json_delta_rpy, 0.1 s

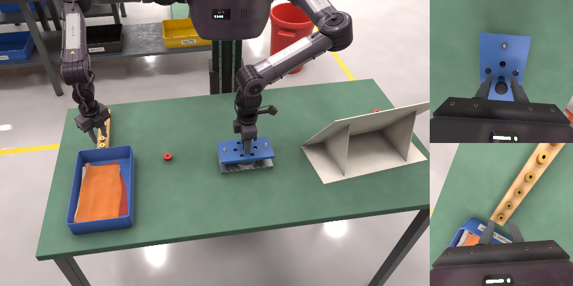R 363 -499 936, 0 0 -100, -72 69 0, 32. L 443 37 949, 0 0 -100, 99 10 0, 43. Base. Camera 1329 -88 1872, -70 1 -72, 3 100 -1

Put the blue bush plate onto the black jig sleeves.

{"left": {"grip": 0.41}}
